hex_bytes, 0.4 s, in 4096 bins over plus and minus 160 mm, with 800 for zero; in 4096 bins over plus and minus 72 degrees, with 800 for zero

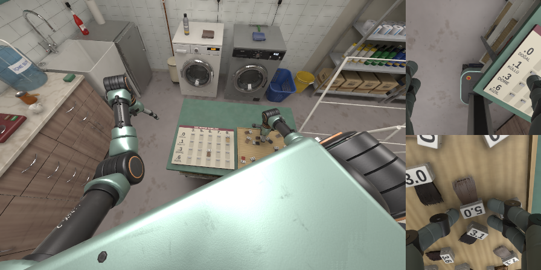R 405 803 443, 19 98 -1, 29 -5 96, 33, tips 0 -26 145, 12 25 146, -12 24 146. L -314 578 407, 0 100 0, 91 0 41, 126, tips 0 75 145, 12 -74 147, -12 -74 147. Base. Head -24 60. Camera 829, 0 87 50, 100 0 0

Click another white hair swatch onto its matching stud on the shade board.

800800800800800800CFD8008478018007B48018007B77FF800800800800800800000800800800800800800800800800800800800800800
